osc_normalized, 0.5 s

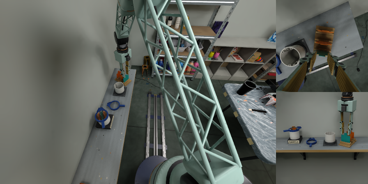R 806 402 124, -1 0 -100, 85 -53 -1, 44. Camera 56 216 802, 62 5 -78, 9 -100 0

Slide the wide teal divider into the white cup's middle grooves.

[-0.005, 0.000, -0.038, -0.002, -0.007, 0.000, 0.81]
